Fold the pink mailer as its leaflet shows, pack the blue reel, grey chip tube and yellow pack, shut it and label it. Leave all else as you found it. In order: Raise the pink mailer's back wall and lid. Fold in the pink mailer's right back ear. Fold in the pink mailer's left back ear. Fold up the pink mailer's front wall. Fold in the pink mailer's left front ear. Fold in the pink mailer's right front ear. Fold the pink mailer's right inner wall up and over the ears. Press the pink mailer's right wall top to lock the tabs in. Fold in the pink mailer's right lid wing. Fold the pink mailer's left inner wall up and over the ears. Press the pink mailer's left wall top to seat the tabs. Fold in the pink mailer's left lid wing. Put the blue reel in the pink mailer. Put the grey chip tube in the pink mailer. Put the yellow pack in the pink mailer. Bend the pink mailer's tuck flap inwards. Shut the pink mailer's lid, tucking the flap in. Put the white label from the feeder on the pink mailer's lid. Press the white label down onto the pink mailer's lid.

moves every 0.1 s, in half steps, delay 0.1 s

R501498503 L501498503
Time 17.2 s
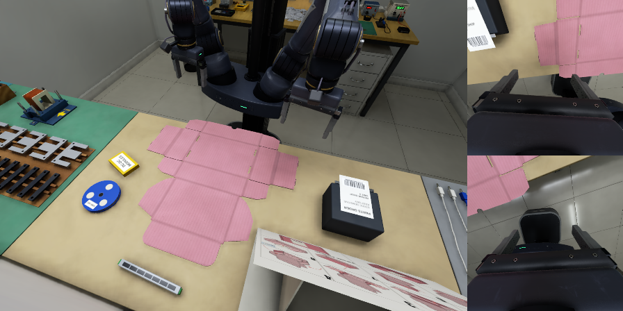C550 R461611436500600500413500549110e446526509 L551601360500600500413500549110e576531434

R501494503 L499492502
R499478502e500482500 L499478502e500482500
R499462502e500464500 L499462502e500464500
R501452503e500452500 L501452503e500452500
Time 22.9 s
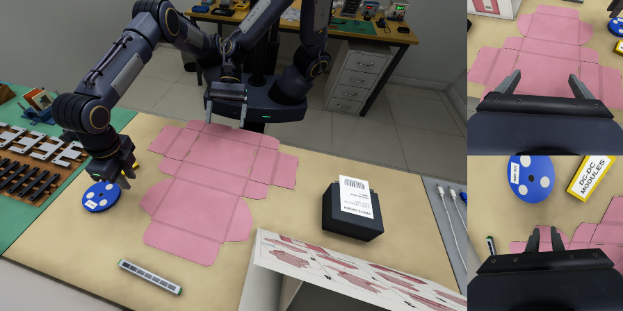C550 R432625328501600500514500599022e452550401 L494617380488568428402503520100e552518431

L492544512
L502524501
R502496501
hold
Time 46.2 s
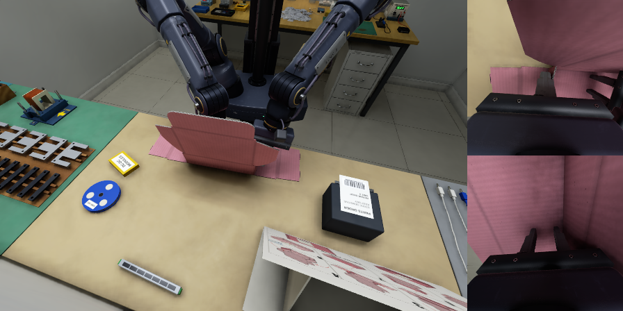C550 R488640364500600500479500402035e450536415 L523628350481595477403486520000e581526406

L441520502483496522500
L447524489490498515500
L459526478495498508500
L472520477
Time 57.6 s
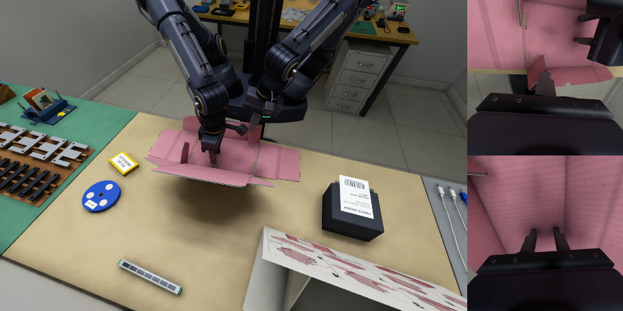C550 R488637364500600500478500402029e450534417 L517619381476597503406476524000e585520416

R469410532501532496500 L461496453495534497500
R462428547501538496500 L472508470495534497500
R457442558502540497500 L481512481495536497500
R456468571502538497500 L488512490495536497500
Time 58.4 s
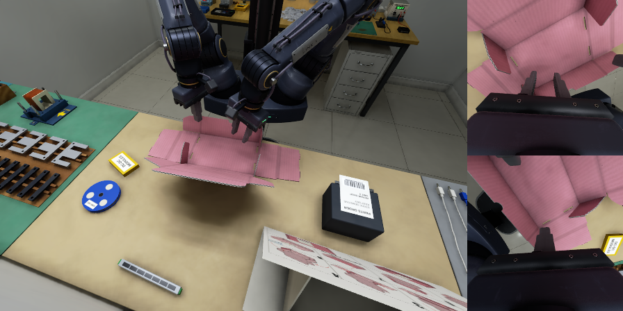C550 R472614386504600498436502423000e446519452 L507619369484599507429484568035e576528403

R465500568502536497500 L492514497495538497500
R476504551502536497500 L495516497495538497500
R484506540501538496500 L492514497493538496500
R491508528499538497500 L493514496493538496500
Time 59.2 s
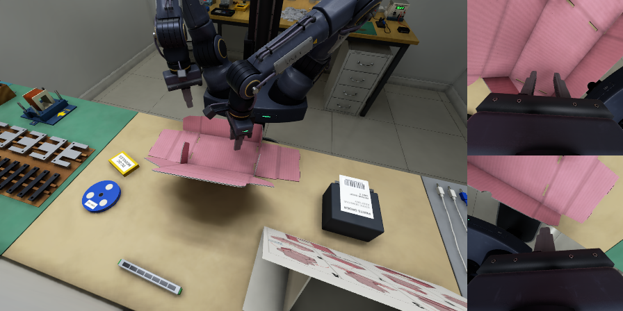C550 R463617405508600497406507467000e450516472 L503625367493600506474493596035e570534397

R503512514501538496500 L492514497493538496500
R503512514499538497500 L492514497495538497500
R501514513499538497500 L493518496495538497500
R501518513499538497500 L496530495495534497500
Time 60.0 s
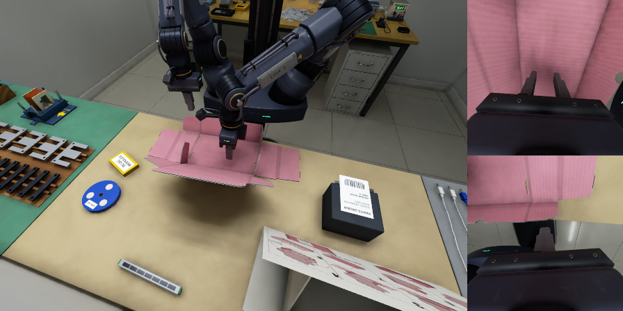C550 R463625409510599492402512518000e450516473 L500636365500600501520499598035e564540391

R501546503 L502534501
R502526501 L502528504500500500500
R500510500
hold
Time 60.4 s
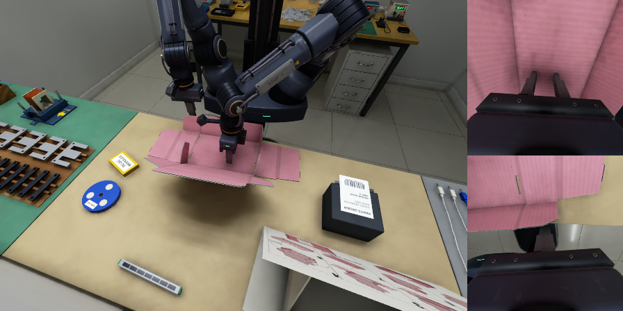C550 R464634410510599492403512520000e447517464 L500640365500600500520500598034e563542390

hold
hold
hold
R499498497
hold
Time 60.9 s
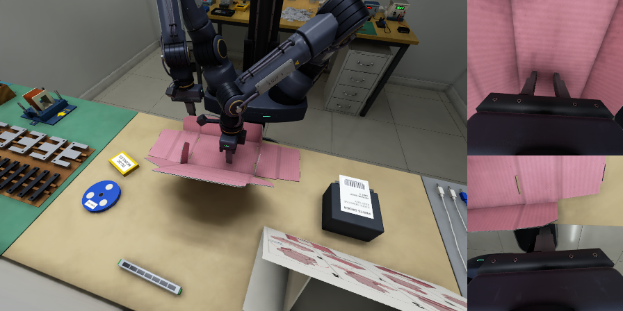C550 R464635410510599492403512520000e447517464 L500640365500600500520500598034e563542390

R498498499
hold
hold
hold
R495494482
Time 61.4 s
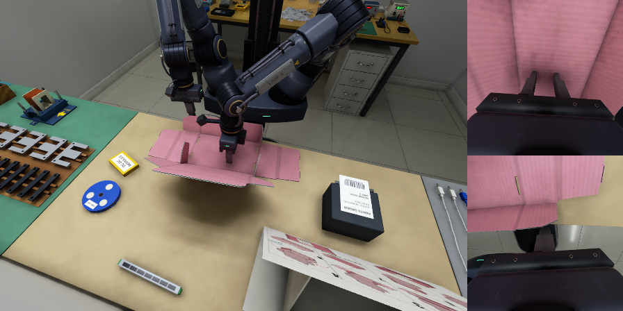C550 R463634410510599492403512520000e447517464 L500640365500600500520500598034e563542390

R490486465498498499500
R493480445498498496500
R500476433494500494500
R518478425493500493500
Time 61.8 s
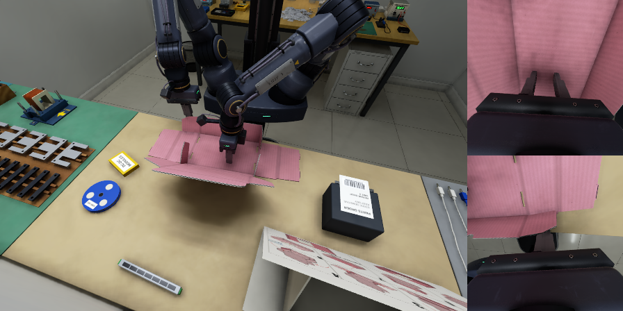C550 R462631402512599491403514519000e446517462 L500640365500600500520500598034e563542390

R535482428492500495500
R555492438488502492500
R567500455486502488500
R570510484489502491500
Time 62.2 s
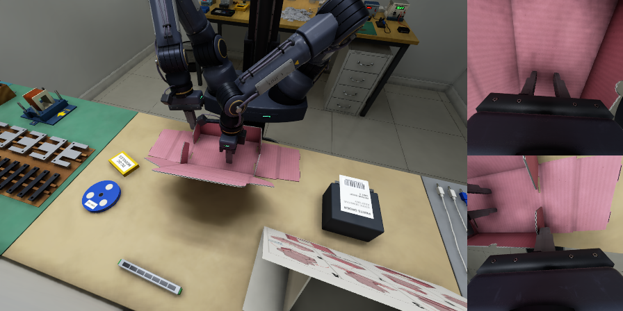C550 R469629388516597484404519519000e444519454 L500640365500600500520500598034e563542390

R565518507493502493500
R551522524
R534518529
R515496524
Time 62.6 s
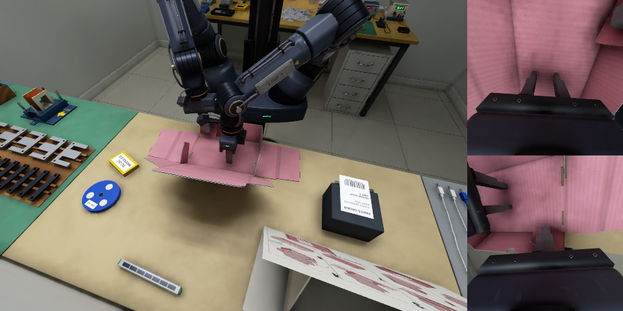C550 R481632390520596480405524519000e446519450 L500640365500600500520500598034e563542390

R497468515
R481434514500502500500
R466416511503506499522
R440426501504518501500
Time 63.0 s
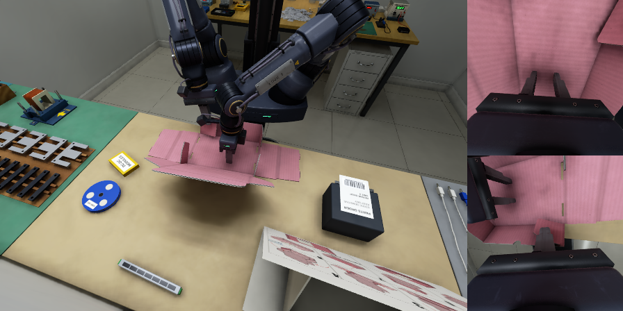C550 R480624393520596479405524520000e447517458 L500640365500600500520500598034e563542390

R413448486507528500500
R399472475509536501500
R397486471511538502500
R403494473511540502500
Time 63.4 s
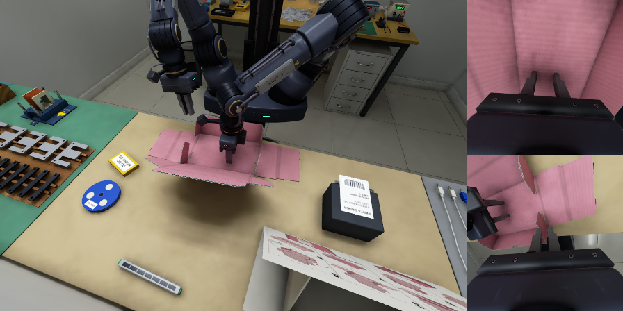C550 R462614390516597480411523540019e448516468 L500640365500600500520500598034e563542390

R413498476509540501500
R428502479509540501500
R443508484509540501500
R454512489508540503500
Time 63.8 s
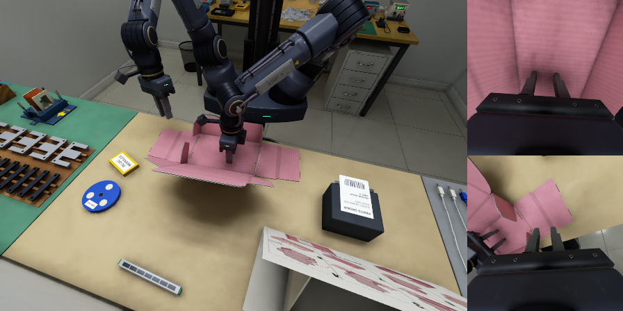C550 R446614386511598484426519564022e446517463 L500640365500600500520500598034e563542390

R462514492508538503500
R467516495509538501500
R472516496509538501500
R473518497509540501500
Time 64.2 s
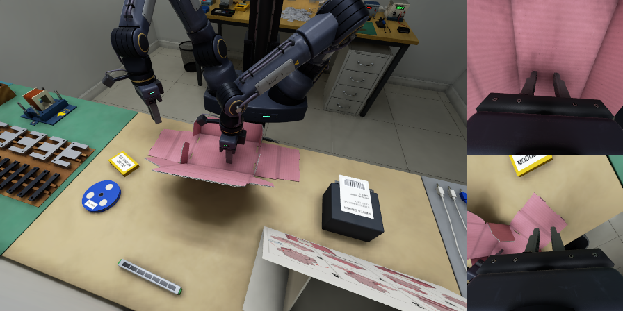C550 R438617385506599487446514583022e445518458 L500640365500600500520500598034e563542390

R476518496509540501500e488510478
R477518499509540501500
R477518499508540503500
R478520497511540502500
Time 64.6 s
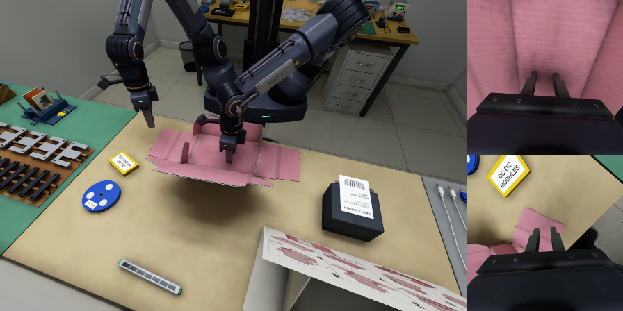C550 R433621384502600493472508596022e443520454 L500640365500600500520500598034e563542391

R478522497509538501500
R479532499509536501500
R481544500506532502500
R489548498504520501500
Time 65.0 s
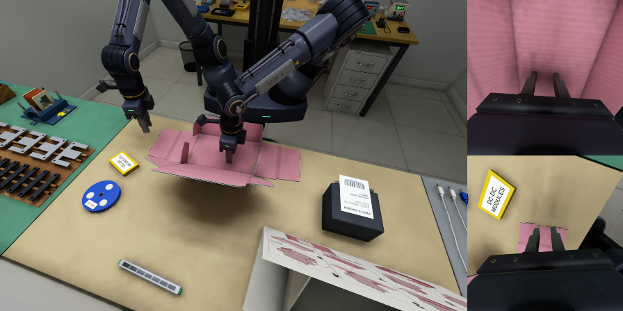C550 R428627384500600499498501600022e441522448 L500640365500600500520500598034e563542391

R496546499
R502528501
hold
hold
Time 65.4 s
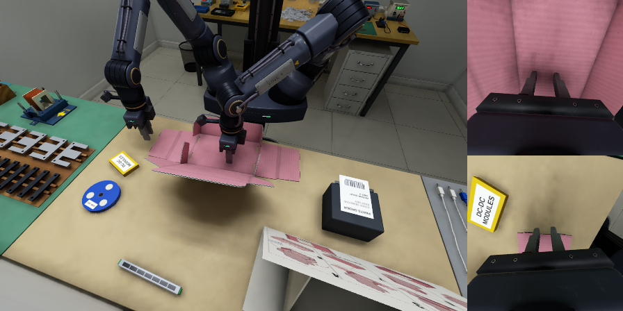C550 R427634384500600500504500600022e440525442 L500640365500600500520500598034e563542391

hold
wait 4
R502512501
R502524501
R502532501
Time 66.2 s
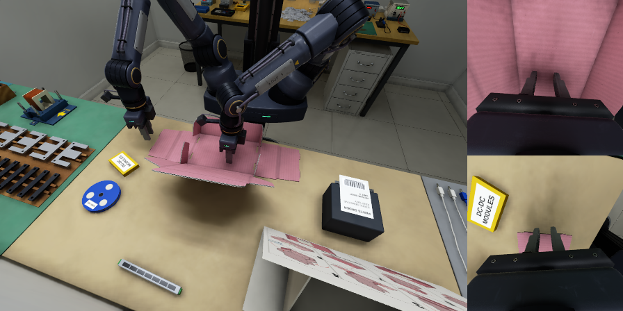C550 R428635384500600500504500600022e440525441 L500640365500600500520500598034e563542391

R502528501
R507518500
R511508498
R514500497
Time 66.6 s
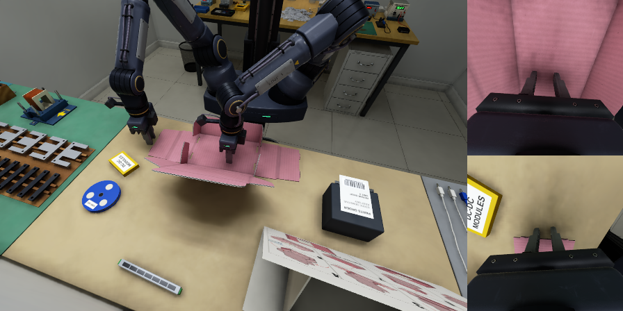C550 R428641384500600500504500600022e439527438 L500640365500600500520500598034e563542391

R514500497
R510500499493500500500
R506498499486500500500
R507498500480500501500
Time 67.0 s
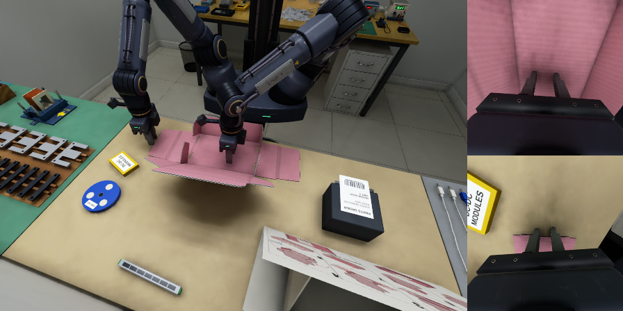C550 R429640383500600498504502600021e439526438 L500640365500600500520500598034e563542391

R507498500481500500500
R510498499487508498500
R512500500494516498500
R514500500498520499500
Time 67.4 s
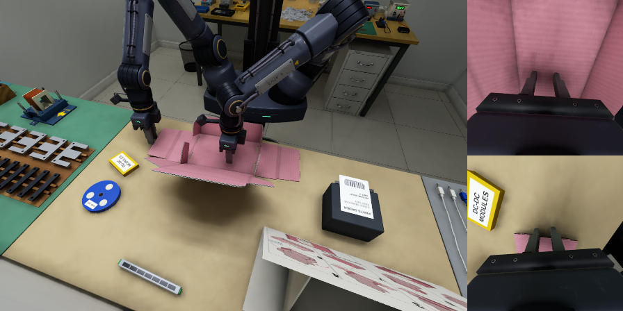C550 R430640383499599486506514599022e440524443 L500640365500600500520500598034e563542390

R514502500501522498500
R513502502501528498500
R511502502499528494500
R512500500495518482500
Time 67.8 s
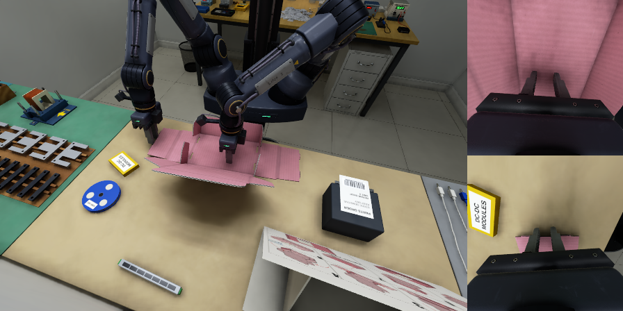C550 R430640384495599487523514596022e442523443 L500640365500600500520500598034e563542390

R514500500492504468500
R516498498489496462500
R516498498488494459500
R517498497491494458500
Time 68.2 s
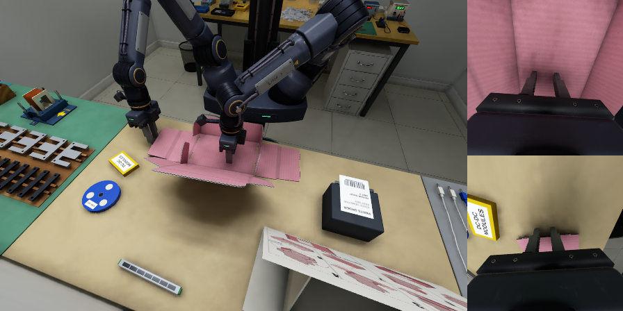C550 R430639384511598482531514594021e437525446 L500640365500600500520500598034e563542391

R517498497493492460500
R519498496496490459500e451536499
R520498494498488458500
R523498494502486461500
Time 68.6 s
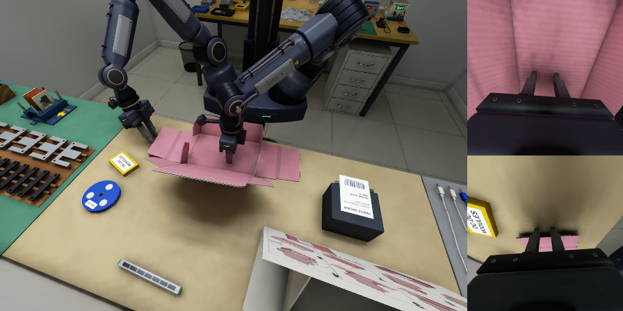C550 R431639384537591478530511595022e428530448 L500640365500600500520500598034e563542391

R522498495502486463500
R522498495504488469500
R522500495503490473500
R517498497501494484500
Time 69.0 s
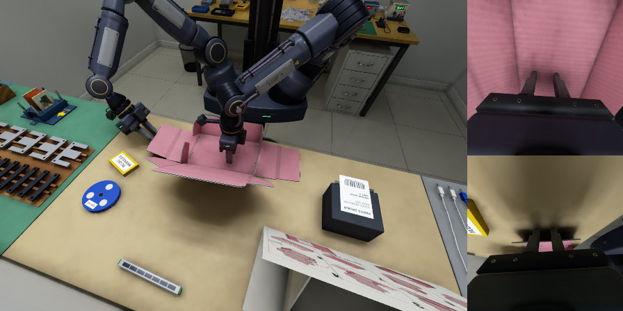C550 R434639383560579484522502597022e421538444 L500640365500600500520500598034e563542391

hold
hold
hold
R503500499497494508500
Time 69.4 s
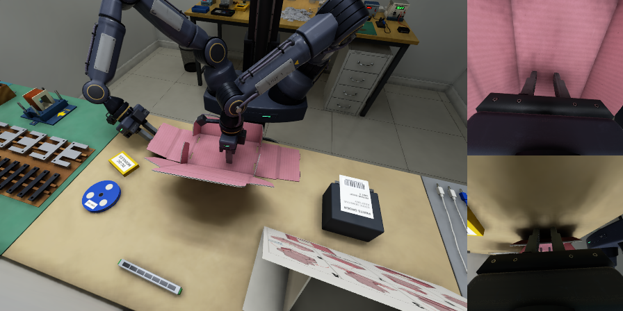C550 R436639382566574486520500598022e419541443 L500640365500600500520500598034e563542391

R502498501493488514500
R507488500483480511500
R513482499477474502500
R517482499475470498500
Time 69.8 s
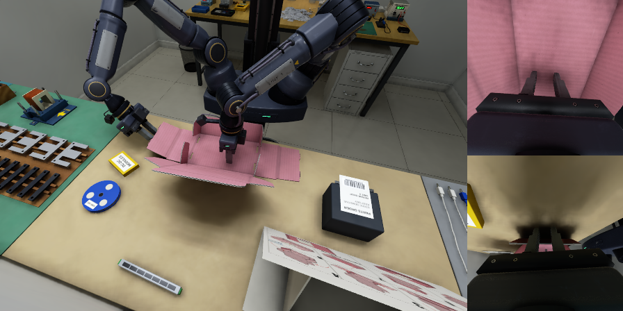C550 R436637382562577487510509599023e420539443 L500640365500600500520500598034e563542391

R514484500474468500500
R513484499473468501500
R512488500475470502500
R512490500472470503500
